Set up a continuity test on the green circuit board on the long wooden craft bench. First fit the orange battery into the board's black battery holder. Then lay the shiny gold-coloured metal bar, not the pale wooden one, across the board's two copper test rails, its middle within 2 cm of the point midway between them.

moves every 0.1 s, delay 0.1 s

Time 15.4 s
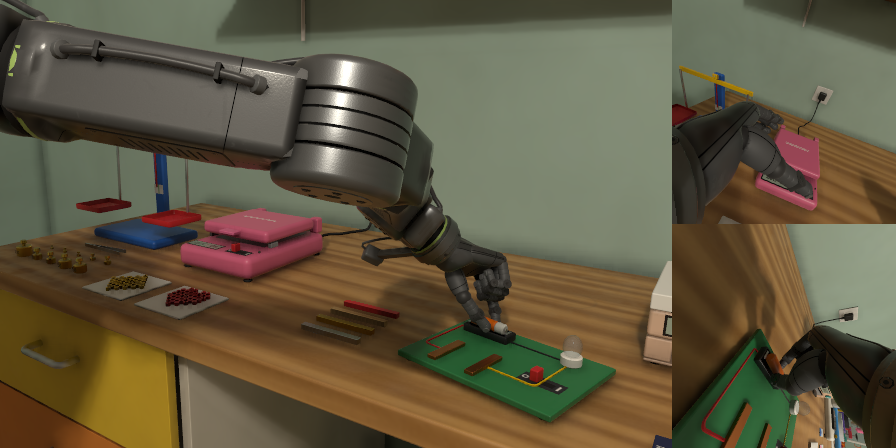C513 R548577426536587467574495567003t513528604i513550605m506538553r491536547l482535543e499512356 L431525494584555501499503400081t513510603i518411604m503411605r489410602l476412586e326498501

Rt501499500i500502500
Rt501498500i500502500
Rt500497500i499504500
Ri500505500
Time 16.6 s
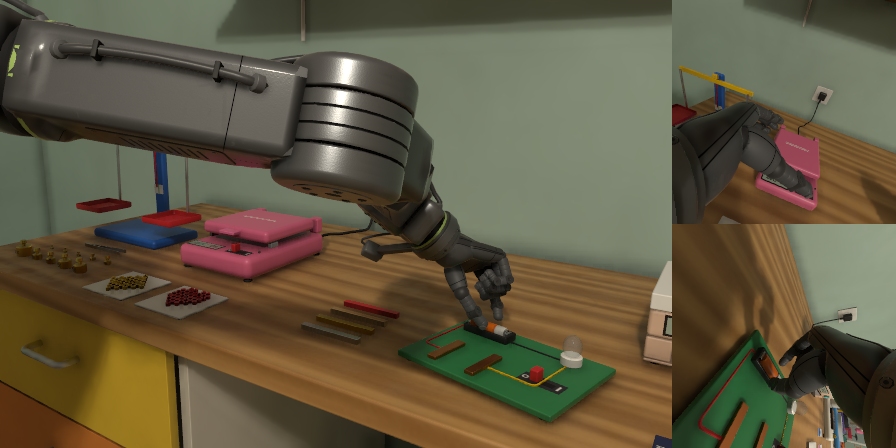C513 R548575426536587467574495567010t513523604i513556605m506537560r491534553l482533548e499512355 L431525494584555501499503400081t513510603i518411604m503411605r489410602l476412586e326498501

R497485502
R498491501
hold
hold
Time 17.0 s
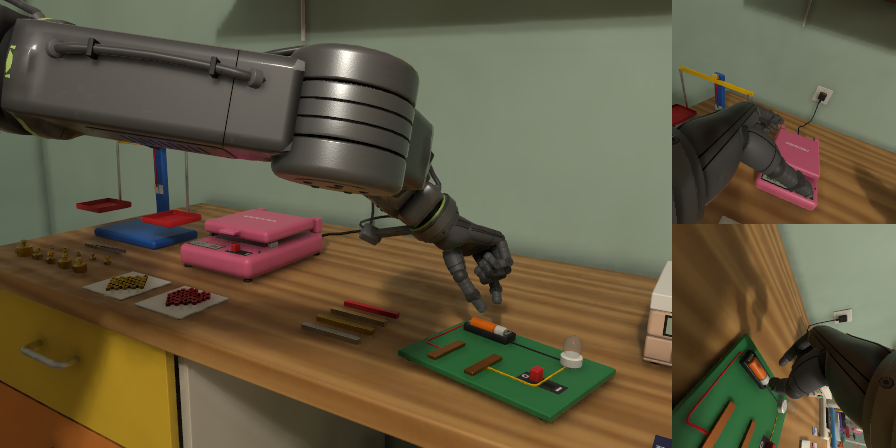C513 R547570427536587467574495567010t513523604i513556605m506536562r491534555l482533549e499510354 L431525494584555501499503400081t513510603i518411604m503411605r489410602l476412586e326498501

hold
Rt500499500i500501500
Rt499494501i500508501m499500506
Rt499483502i502519502m498506523
Rt500473500i505526500m497531540
Rt500473498i505522499m499548537
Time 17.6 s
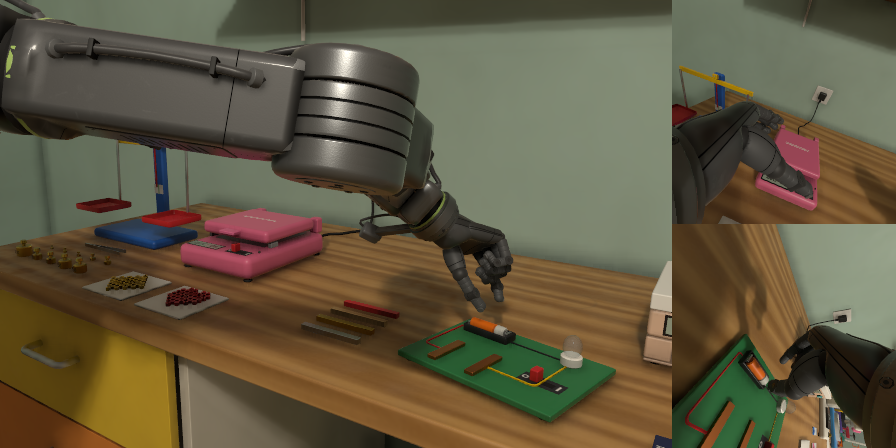C513 R547569427536587467574495567020t512517606i513564607m505536570r491534555l482533549e499510354 L431525494584555501499503400081t513510603i518411604m503411605r489410602l476412586e326498501

Rt501481497i505516497m500545520
Ri503508498m503526503
Rm502512499
hold
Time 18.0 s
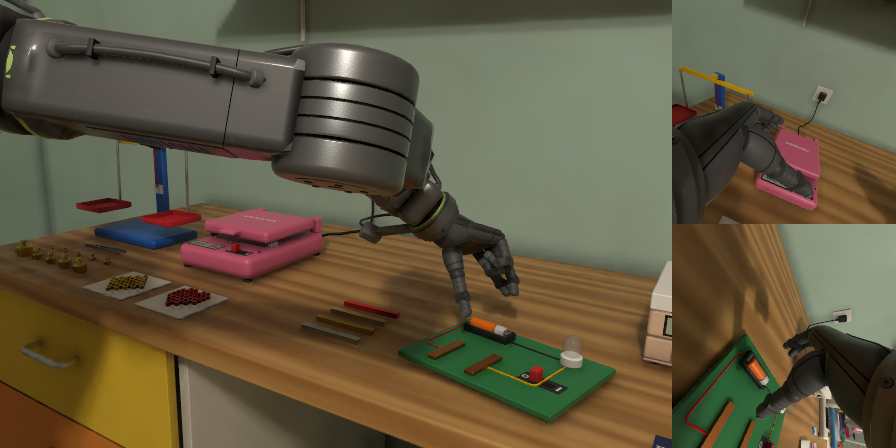C513 R547569427536587467574495567080t513491604i519588605m504584606r491534555l482533549e499510354 L431525494584555501499503400081t513510603i518411604m503411605r489410602l476412586e326498501

R497498500t500504501i501495501m501498500l501499501
R492497501
R486496503t500505501i500493501m500495500
R480496504501499501500t500505500m500495500
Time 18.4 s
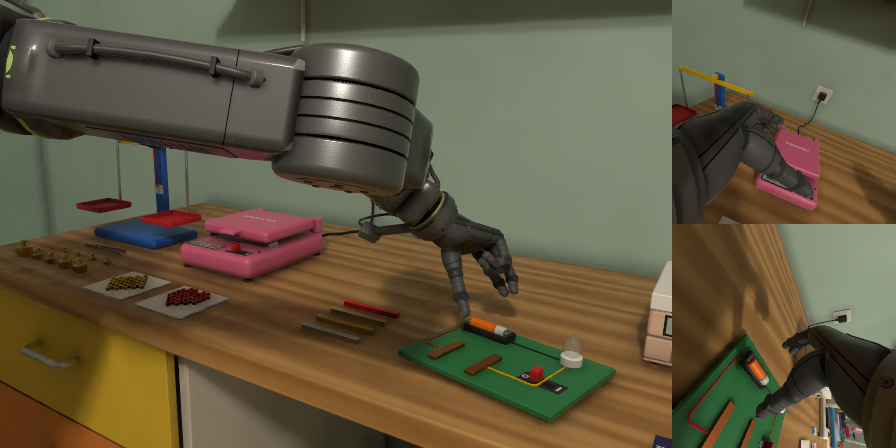C513 R546569427536587467574495567080t513493604i520585605m505586605r491534555l482533550e499510354 L431525494584555501499503400081t513510603i518411604m503411605r489410602l476412586e326498501

R474496506502498503500t499506501i500498500m500498500l500500499
R469496507504497506500t499501500m500499500l500501500
R464497508505496508500t500504500i500496500m500495500
R462498507506495510500
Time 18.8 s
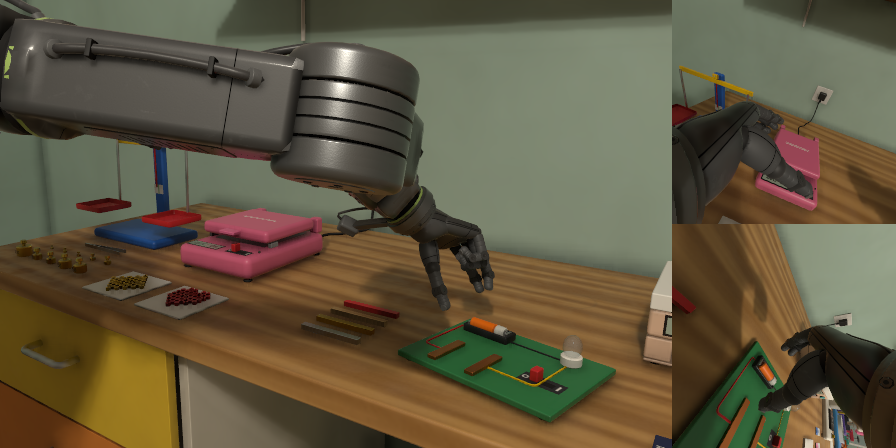C513 R538568429534589469573496568071t513498605i520581606m505582605r491534555l482533550e499510353 L431525494584555501499502400081t513510603i518411604m503411605r489410602l476412586e326498501

R462499507507494511500t500507500i500492500m500491500
R462499508508493512500i500496500m500495500l500499500
R462501508508492513500t500507500i500493500m500492500
R462503508508492513500t500509500i500496500m500495500
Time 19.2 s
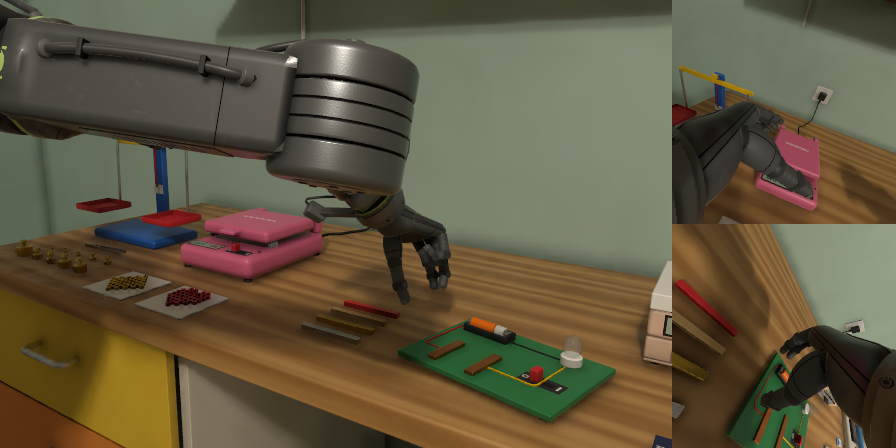C513 R525568433525595479568498573058t513504605i520574606m505574605r491534555l482533550e499510350 L431525494584555501499502400081t513510603i518411604m503411605r489410602l476412586e326498501

R464505508508492514500t500510500i500492500m500492500
R466507507508493513500t500508500i500496500m500495500e499498494
R469508506508494512500i500492500m500495500
R474510505507495510500t500503500m500495500
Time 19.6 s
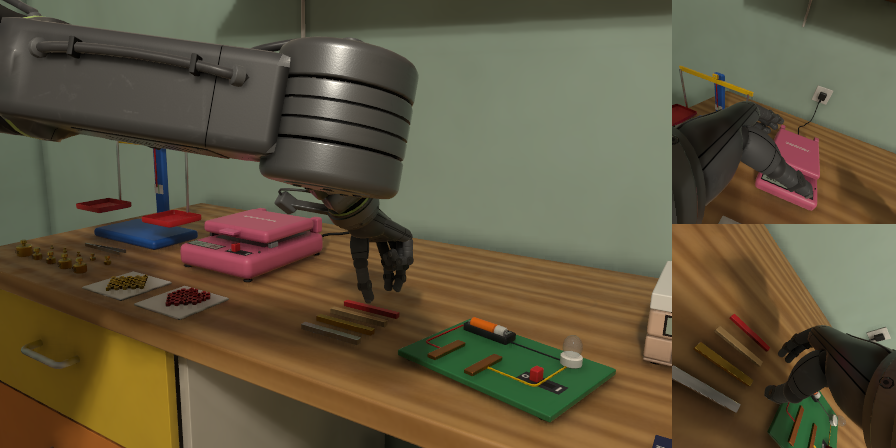C513 R512570436511599490561501579041t513513605i520567606m505567605r491534555l482532550e498510348 L431525494584555501499502400081t513510603i518411604m503411605r489410602l476412586e326498501

R480511504505496508500t500504500i500494500m500491500
R486510503503497505500t500504500i500494500m500495500
R491507502t500505500i500494500m500495500
R494504500t500505500m500497500
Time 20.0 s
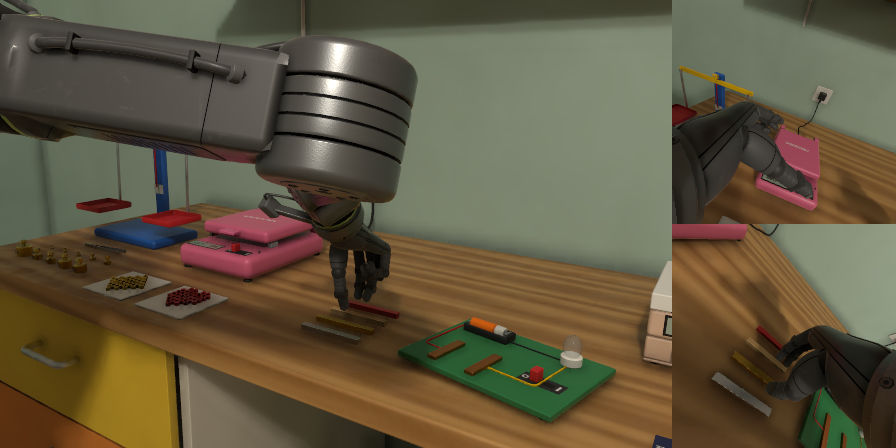C513 R505574438502600497557502582029t513518605i520560606m505559605r491534555l482532550e498510347 L431525494584555501499502400081t513510603i518411604m503411605r489410602l476412586e326498501

Rt500504499i500497499
Rt500501500i500499500m500499500
Rt500501500m500499500
hold
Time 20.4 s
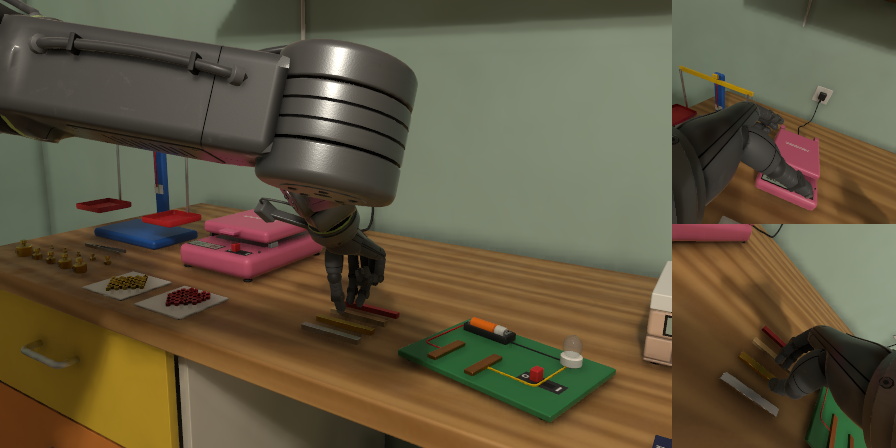C513 R503575438501600497556502583021t513522605i520556606m505556605r491534555l482532550e498510347 L431525494584555501499502400081t513510603i518411604m503410605r489410602l476412586e326498501

R499500500
R499503502
R498507503501499501500
R497511503
R496512502
R496512502
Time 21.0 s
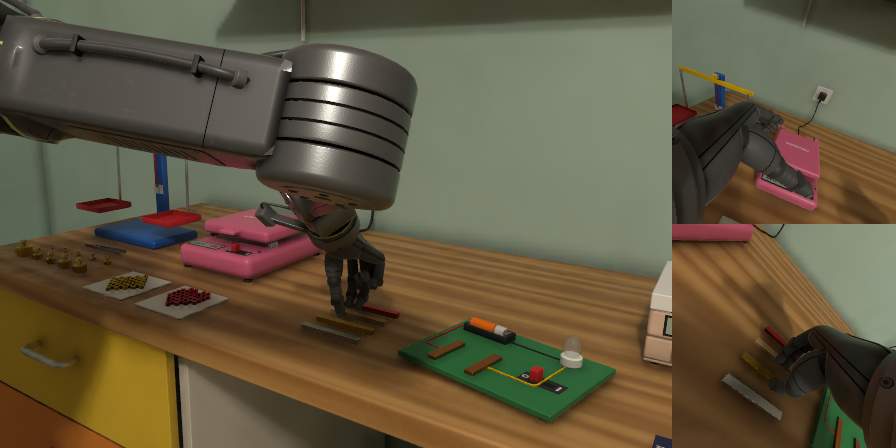C513 R503577439500600498556502583020t513523605i520556606m505556605r491534555l482532550e498511348 L431525494584555501499502400081t513510603i518411604m503411605r489410602l476412586e326498501

R497511501
R498509500
R499506500
R499503500
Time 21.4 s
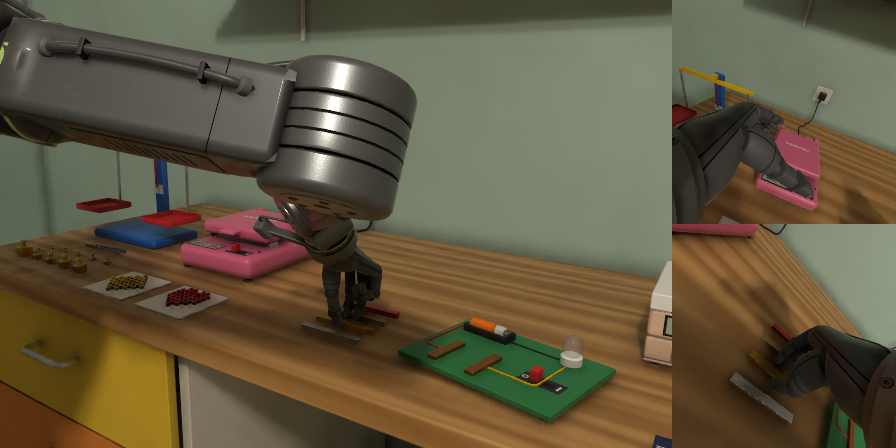C513 R502581440500600498556502583020t513523605i520556606m505556605r491534555l482532550e498513349 L431525494584555501499502400081t513510603i518411604m503411605r489410602l476412586e326498501

hold
hold
Rt500505500i500495500m500496500
Ri500494500m500495500
Rt500506500m500495500
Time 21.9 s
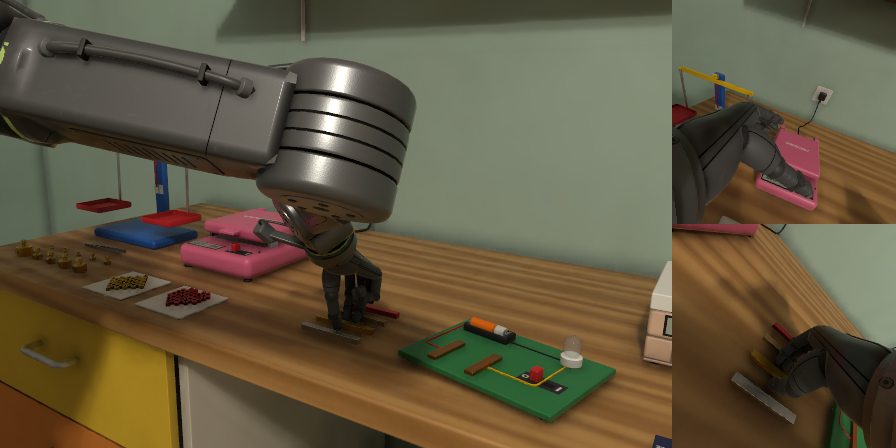C513 R502582440500600498556501583019t513523605i520555606m505555605r491534555l482532550e498513350 L431525494584555501499503400081t513510603i518411604m503411605r489410602l476412586e326498501

Rt500505500i500493500m500495500
Rt500505500i500493500m500495500
Ri500493500m500495500
Rt500504498i500496498m500499499
